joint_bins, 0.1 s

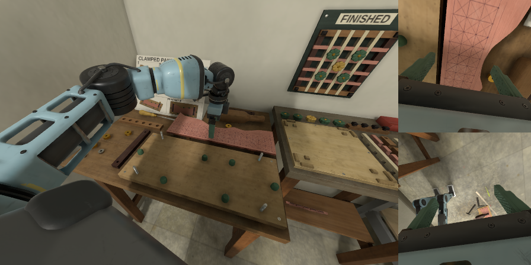R joints 156 83 -104 124 104 -103 42, 379 -399 955, 0 1 -100, 1 -100 -1, 110. L joints 131 27 -99 69 -82 88 -37, 635 194 875, 0 1 -100, 98 19 0, 110. Torso joints 319. Base. Head 29 41. Camera 215 40 1227, 66 36 -66, 48 -88 0

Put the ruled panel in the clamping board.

128 128 128 128 128 128 128 255 125 128 127 129 126 125 129 255 128 128 128 128 128 128
